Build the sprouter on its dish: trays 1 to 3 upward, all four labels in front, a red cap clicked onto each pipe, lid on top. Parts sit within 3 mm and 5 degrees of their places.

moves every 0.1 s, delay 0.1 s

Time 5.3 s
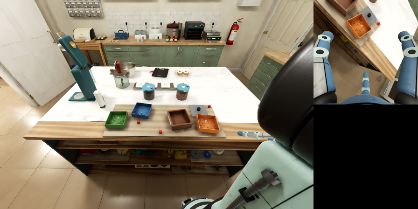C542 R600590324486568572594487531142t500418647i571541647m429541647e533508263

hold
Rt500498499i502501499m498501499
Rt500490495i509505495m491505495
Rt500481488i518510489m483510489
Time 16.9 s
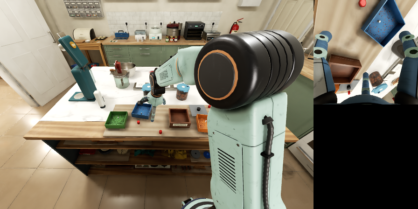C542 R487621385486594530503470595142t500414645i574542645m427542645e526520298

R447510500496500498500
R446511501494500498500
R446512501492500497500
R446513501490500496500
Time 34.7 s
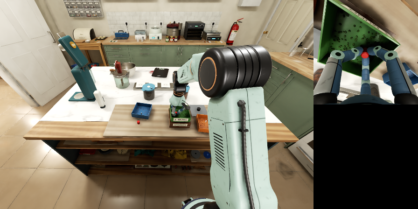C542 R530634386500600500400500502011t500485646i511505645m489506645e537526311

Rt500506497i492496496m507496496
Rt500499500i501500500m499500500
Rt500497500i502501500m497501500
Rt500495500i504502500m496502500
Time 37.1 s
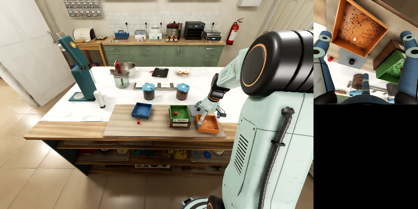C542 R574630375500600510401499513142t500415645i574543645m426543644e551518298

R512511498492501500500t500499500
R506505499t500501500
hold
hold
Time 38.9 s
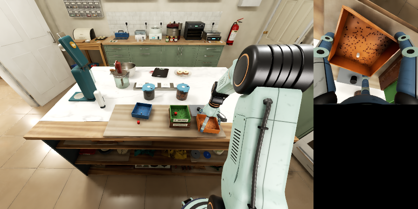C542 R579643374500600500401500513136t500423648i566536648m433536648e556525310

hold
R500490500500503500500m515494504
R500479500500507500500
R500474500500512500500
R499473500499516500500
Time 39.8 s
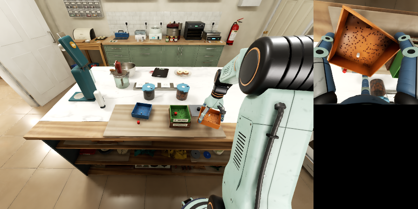C542 R577626374500600500411500546136t500423648i566536648m433536648e554520303

R482481506500518500500
R480483507500518500500
R478487508500518500500
R477490508500518500500
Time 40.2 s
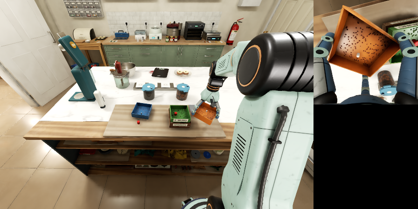C542 R567617378500600500430500572136t500423648i566536648m433536648e550518300

R476493508500518500500
R475495508500518500500
R475497508500518500500
R475500508500519500500
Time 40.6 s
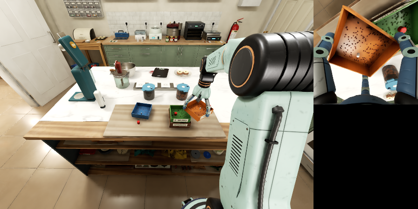C542 R558615381500600500450500587136t500423648i566536648m433536648e547519301

R474502509500519500500
R474502509500518500500
R475503508500518500500
R476505508500518500500
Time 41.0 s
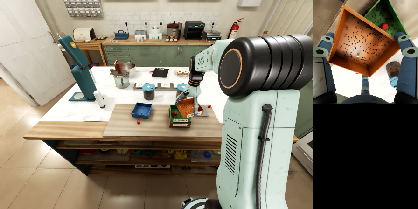C542 R545616385501600500480500598136t500423648i566536648m433536648e543521304

R479506507500515501500
R483504505500512501500
R488503504500509500500t500506502i484495504m516495504
R492502502500506500500
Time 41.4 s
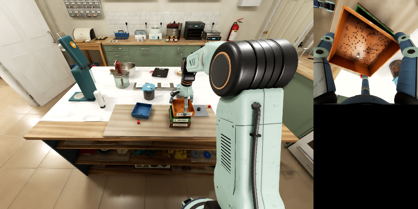C542 R537618388500600499499501600136t500423648i566536648m433537648e540523307

R496501501
R499500500501501500500
hold
hold
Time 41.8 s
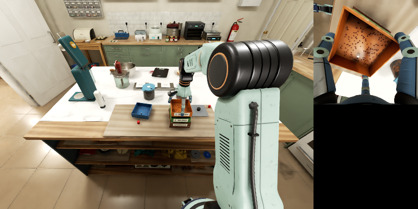C542 R536619388500600500502500600136t500424648i566537648m433537648e540523307

R501504500
R501508500
R500508500
R500506500
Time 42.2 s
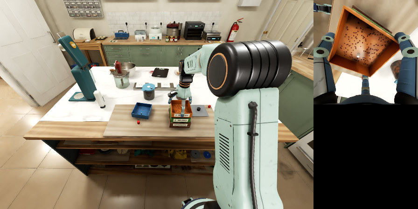C542 R536621388500600500502500600136t500424648i566537648m433537648e540523308

R500505500
R500505500
hold
hold
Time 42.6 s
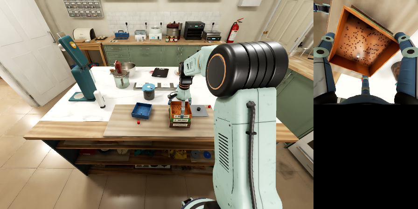C542 R536623388500600500502500600136t500424648i566537648m433537648e540524308

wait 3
Rt500502500i492497502m508497502
Rt500501500i500500501m500500501
Rt500498500i502501500m498501500
Rt500496500i503502499m497502499
Rt500492497i505504497m495503497
R500501500t500493497i507505496m494505496
Rt500495497i505504497m496504497
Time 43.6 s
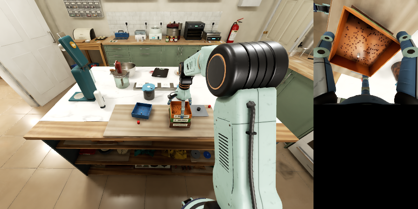C542 R536623388500600500502500600142t500419647i570539647m430539647e540524308

hold
hold
hold
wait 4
R500487500
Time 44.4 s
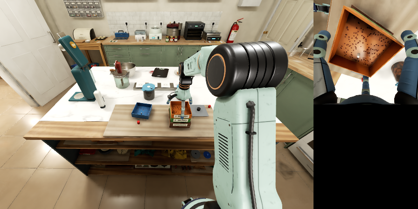C542 R536623388500600500502500600142t500414644i575543644m426543644e540524308

R501475500
R506471502502501500500
R514473506503502499500t500507502i494497502m504497502
R526484511505502498500t500517502i489494502m510494502
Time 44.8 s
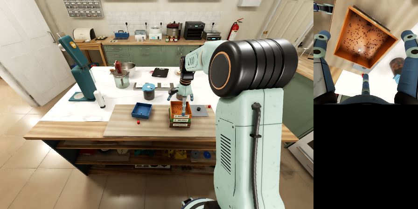C542 R537615388500600501503499600142t500414644i575543644m426543644e541522305

R537495515506502498500
R542505517506503499500t500511501i488493501m512493501
R544511518507503498500t500506500i489494500m511494500
R544515518507503498500i490494500m511494500
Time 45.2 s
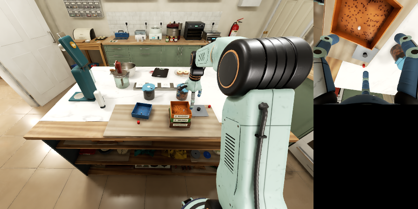C542 R554612395503599510507489599124t500431647i561535647m438535647e546522307

R542518517507503498500t500503500i490494500m511494500
R541519516508504498500t500504500i490494500m511494500
R541521516508504498500t500506500i489494500m511494500
R541522517507503497500t500508500i490494500m511494500
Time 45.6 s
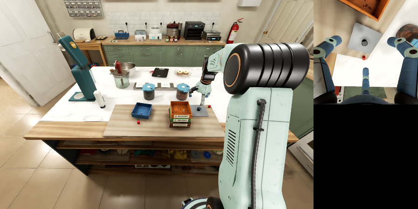C542 R573620403506598521512479597100t500437647i548528647m452528646e553526312

R541522517507503497500t500509500i490494500m510494500
R539522515507503498500t500509500i490494500m510494500
R536522514507503498500t500509500i490494500m510494500
R528519512506503498500t500509500i490494500m510494500
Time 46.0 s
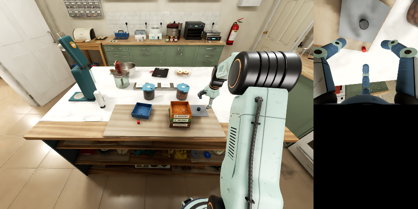C542 R591630410510595530515469594075t500447647i537521647m464521647e560533318

R520514508504502499500t500511500i490494500m510494500
R510507504t500512500i489494500m510494500
R503502501501500499500t500512500i495498500m504497500
Rt500513500i495497500m504497500
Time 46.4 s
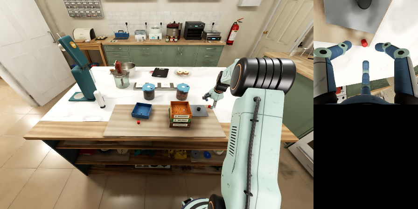C542 R599634413512593534517464592051t500459647i526515647m474515647e563535320

Rt500513500i497498500m503498500
Rt500502499i495497499m505497499
Rt500505498i491494497m510495497
R500501501499500501500t500502499i499499499m501500499
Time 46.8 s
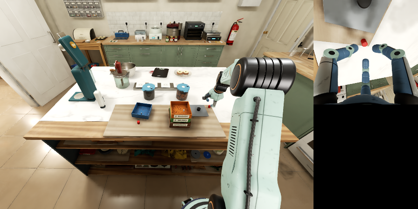C542 R599634413513593535517464592034t500472647i520512646m479512646e563535320

R501503502495500502500t500507498i496498498m504498498
R502505505491500503500t500509498i493496497m507496497
R503508507488500504500t500510497i490494495m510494495
R504509508486500505500t500498502i505503503m495503503
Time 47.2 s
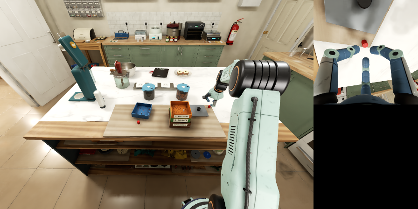C542 R599636414510595528518471594022t500478645i515509644m485509644e564539323

R505510509486500505500t500494503m491505504
R504510508487500505500
R503510506489500504500
R502511504492500503500t500501500i499499500m501500500
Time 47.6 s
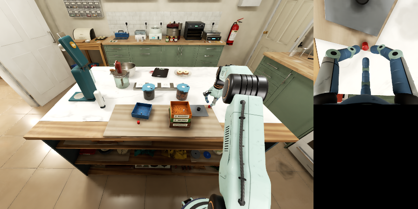C542 R601640417503600507519492598028t500477646i519511647m481511646e570555333

R501515502t500505498i493496497m506497498
R501515501t500502500i499499500m501500500
R500509500t500504499i495497498m504497499
Rt500498501i501501501m499500501
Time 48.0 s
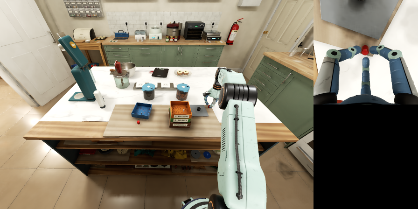C542 R601646418500600500519500598023t500479646i516509646m483510646e572565338

Rt500503499i495497498m505497498
Rt500503501i498499501m502499501
hold
Rt500503501i498499502m501499502
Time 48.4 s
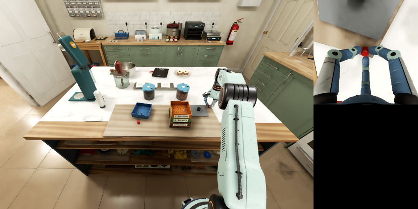C542 R601647418500600500519500598018t500481646i513508645m486508645e572565338

Rt500505500i497498501m503498501
Rt500505500i496498500m504498500
Rt500503499i496498498m504498498
Rt500506496i491495494m509495494
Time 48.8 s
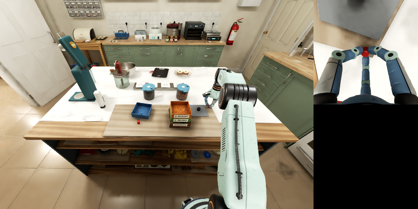C542 R601646418500600500519500598015t500484647i513507648m486508648e572565338

Rt500510494i486492491m514492491
Rt500511494
hold
hold
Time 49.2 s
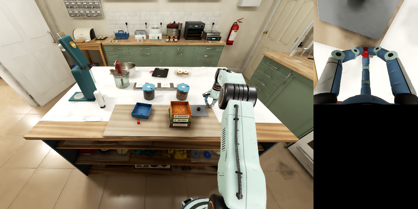C542 R601647418500600500519500598012t500485646i511507646m487507646e572565338

R499486499500498500500
R496471497500495500500
R486461492500491500500
R476460487499488500500
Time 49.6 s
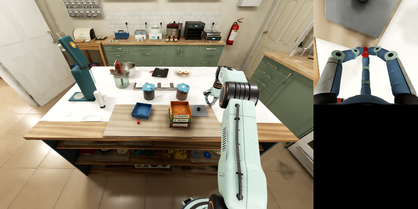C542 R600638417500600500514500599012t500485646i511507646m487508646e570558335

R468463482499487500500
R462468479500486500500
R459474477500486500500
R458477476499487500500
